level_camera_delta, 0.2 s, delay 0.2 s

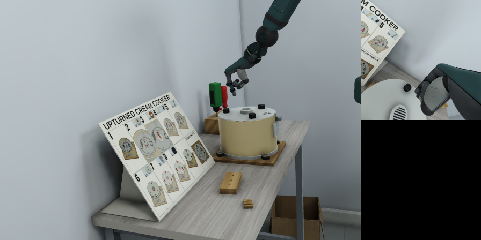R 176 269 1374, -6 100 5, -78 -7 62, 0, tips 21 44 80, 17 48 124, 6 44 74. Base. Camera 499, -2 25 97, 100 10 0

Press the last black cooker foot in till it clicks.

R571450466496505496500t500500500i500500501m500499501 B500500500
